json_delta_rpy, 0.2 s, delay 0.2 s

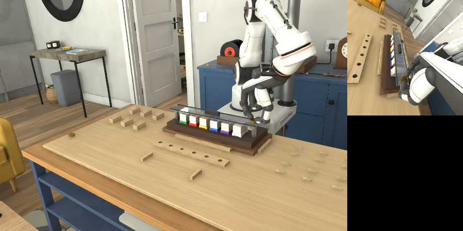R 495 235 944, 1 -1 -100, -50 -87 0, 8, tips 25 46 154, 25 85 157, 9 64 89, -15 61 80, -31 59 72. Base. Camera 1372 619 1358, -71 -60 -37, -62 78 -7

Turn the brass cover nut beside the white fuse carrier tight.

{"arm": {"position": {"x": 0.9, "y": 1.7, "z": -0.2}, "rotation": {"roll": 0.2, "pitch": -0.2, "yaw": -21.4}, "grip": 0.00, "thumb": {"thumb_x": -0.2, "thumb_y": -1.9, "thumb_z": 0.8}, "index": {"index_x": -0.5, "index_y": 2.1, "index_z": 1.1}}}
